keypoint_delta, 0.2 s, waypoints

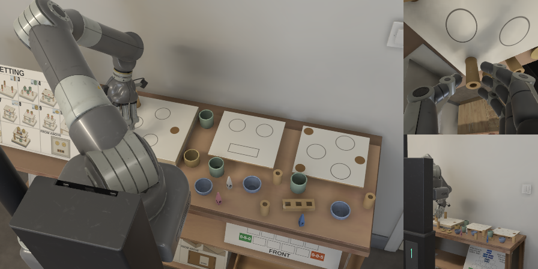R -373 1178 1025, -28 91 -31, 62 -8 -78, 40, tips 0 -30 175, 30 27 178, 0 34 178, -30 27 178. Camera 1302, -6 77 63, 100 7 0

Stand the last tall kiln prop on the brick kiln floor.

R501500499495499506501500498t500498500i500503501m500498500r500503501
